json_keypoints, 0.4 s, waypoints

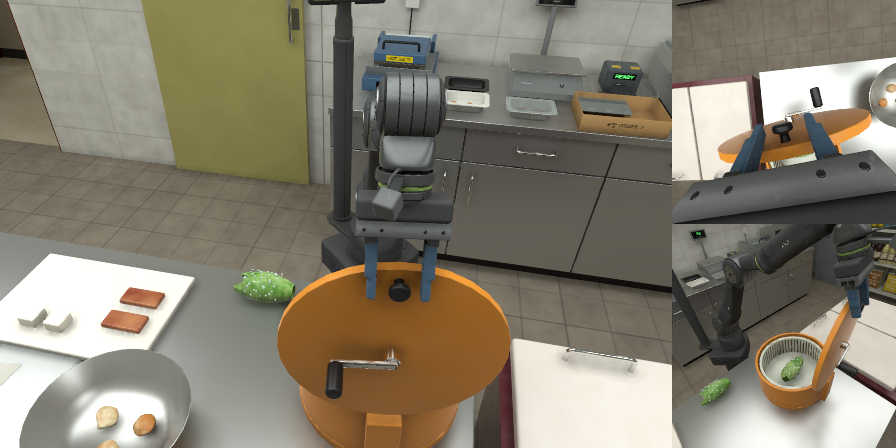R 570 -386 498, 28 -21 -94, -58 -81 0, 56. Camera 924 -699 951, -68 42 -60, 53 85 0
{"arm": {"points": [535.7, -361.5, 610.6, 591.8, -355.4, 498.1, 547.5, -417.1, 498.3]}}

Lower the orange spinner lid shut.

{"arm": {"points": [535.8, -361.1, 606.7, 590.0, -353.9, 493.3, 545.8, -415.6, 493.7]}}
